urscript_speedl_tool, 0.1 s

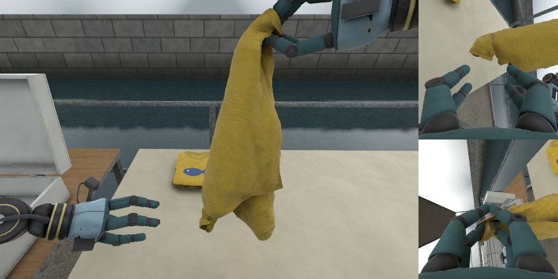R 96 15 342, -80 21 57, 17 98 -13, 0, tips 19 -3 131, 19 6 133, -19 7 134, -19 -6 132. L -135 369 267, 83 46 33, 52 -84 -14, 61, tips 19 38 131, 19 -38 131, -19 -38 131, -19 38 131. Base. Head 0 32. Camera 614, 0 52 85, 100 0 0

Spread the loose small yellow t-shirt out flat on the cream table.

speedl(in_tool([0.018, -0.005, 0.014, 0.00, 0.08, 0.02]), a=5) # right
rq_move(255) # right
set_thumb([0.000, 0.000, 0.000]) # right
set_index([0.000, 0.000, 0.000]) # right
set_middle([0.000, 0.000, 0.000]) # right
set_ring([0.000, 0.000, 0.000]) # right
speedl(in_tool([0.016, 0.007, 0.010, 0.09, 0.04, 0.04]), a=5) # left
rq_move(123) # left
set_thumb([0.000, -0.029, 0.000]) # left
set_index([0.000, 0.025, 0.000]) # left
set_middle([0.000, 0.025, 0.000]) # left
set_ring([0.000, -0.031, 0.001]) # left
set_base([0.000, 0.000, 0.00])
set_head([0.00, 0.00])
